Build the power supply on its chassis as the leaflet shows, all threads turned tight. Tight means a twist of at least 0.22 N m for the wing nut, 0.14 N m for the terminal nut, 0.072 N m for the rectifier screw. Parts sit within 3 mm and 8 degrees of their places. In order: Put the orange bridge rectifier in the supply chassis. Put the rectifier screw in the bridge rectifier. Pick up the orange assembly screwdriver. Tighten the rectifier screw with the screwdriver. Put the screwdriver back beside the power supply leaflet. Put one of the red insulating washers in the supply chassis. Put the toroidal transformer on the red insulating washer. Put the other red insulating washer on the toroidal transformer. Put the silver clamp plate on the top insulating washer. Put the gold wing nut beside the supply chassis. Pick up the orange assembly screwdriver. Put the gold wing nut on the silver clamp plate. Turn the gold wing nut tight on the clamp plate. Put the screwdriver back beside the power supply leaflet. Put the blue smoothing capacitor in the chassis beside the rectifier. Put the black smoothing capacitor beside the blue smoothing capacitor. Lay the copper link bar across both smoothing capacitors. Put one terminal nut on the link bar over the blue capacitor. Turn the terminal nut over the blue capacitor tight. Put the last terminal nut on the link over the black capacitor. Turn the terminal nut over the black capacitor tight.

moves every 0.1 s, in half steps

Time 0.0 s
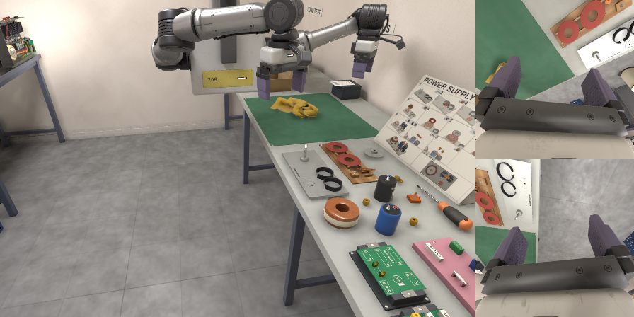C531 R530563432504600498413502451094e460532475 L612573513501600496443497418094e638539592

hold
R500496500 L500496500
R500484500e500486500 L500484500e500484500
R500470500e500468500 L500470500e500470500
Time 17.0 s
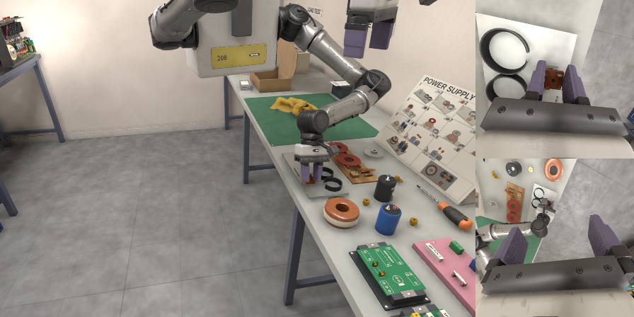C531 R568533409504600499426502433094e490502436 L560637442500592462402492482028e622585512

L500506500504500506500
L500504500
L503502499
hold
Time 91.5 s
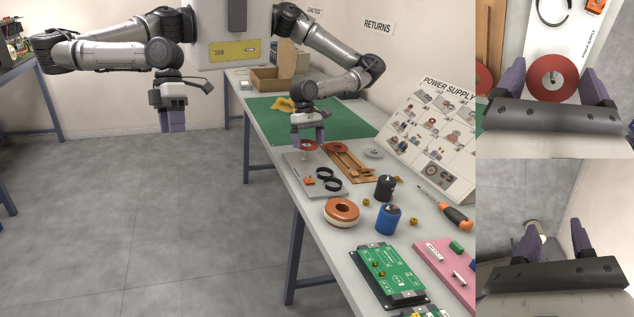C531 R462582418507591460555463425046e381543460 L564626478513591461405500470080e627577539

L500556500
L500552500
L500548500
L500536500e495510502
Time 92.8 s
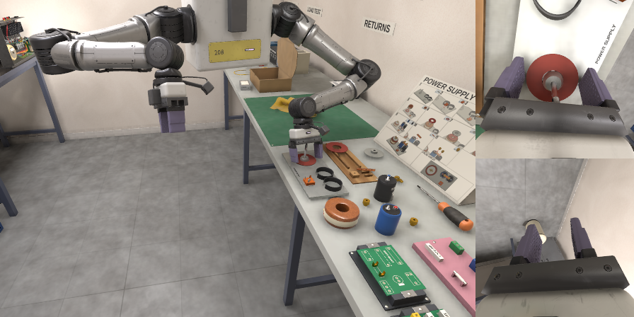C531 R462582418507591460555463425046e381543460 L564639477512592462405500470089e625583541

hold
hold
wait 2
L501478489500502500505
L503458470
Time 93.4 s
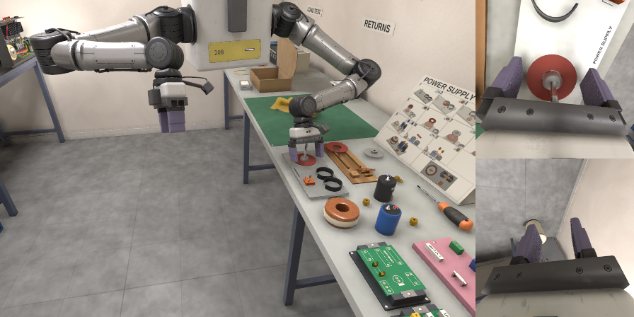C531 R462582418507591460555463425046e381543460 L564636476512592462404500471089e625582540

L507454433498504499500
L513462398497508501500
L514472376497510501500e479470433
L515478370498510499500
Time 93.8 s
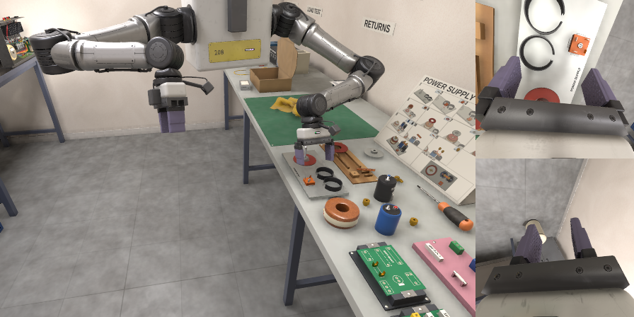C531 R462582418507591460555463425046e381543460 L567629455510591460403500476094e623577530

L515484370498512499500
L515488370498512499500
L515492370496510498500
L514494372496510500500
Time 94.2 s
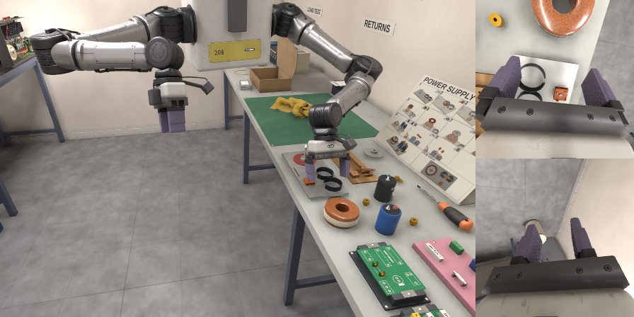C531 R462582418507591460555463425046e381543460 L569627428507590458401500483094e614573516

L513498389497508501500
L510502412498506499500
L508508440
L504512464498502499500
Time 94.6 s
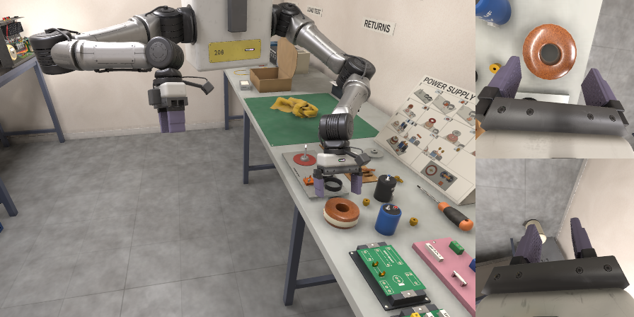C531 R462582418507591460555463425046e381543460 L571628412505590457401500487094e603572505

L503510484
hold
hold
hold
hold
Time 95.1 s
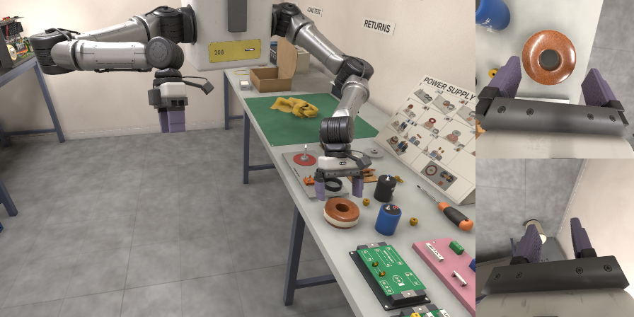C531 R462582418507591460555463425046e381543460 L571628411505590457401500487094e601572504

L508516493
L515534483
L513546477
L508546477
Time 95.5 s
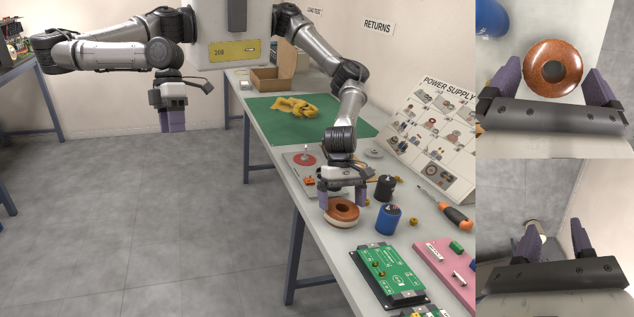C531 R462582418507591460555463425046e381543460 L574635407505590457401500487094e598574503

L506538483
L503528488
L501512494
hold
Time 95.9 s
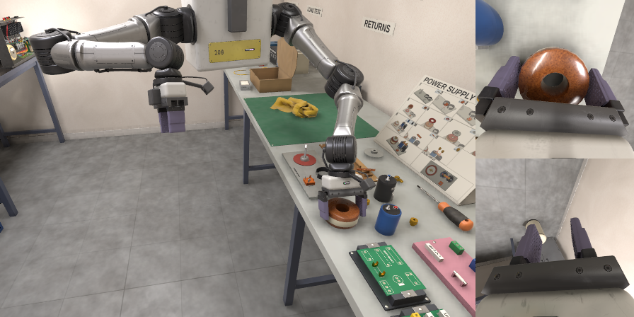C531 R462582418507591460555463425046e381543460 L574640405505590457401500487094e593576501

L500500500
L500500500500500500486
hold
hold
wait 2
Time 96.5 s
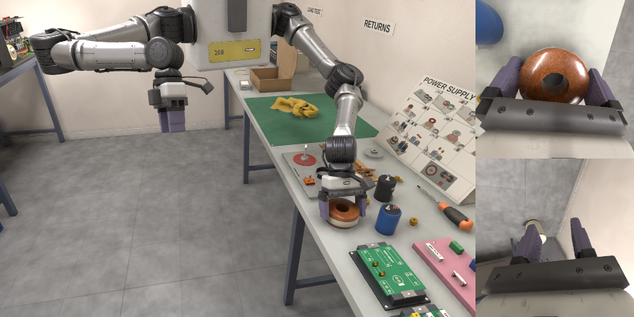C531 R462582418507591460555463425046e381543460 L574640405505590457401500488092e593576501

hold
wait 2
L501480503
L499460511500498500500
L495432533498494499500
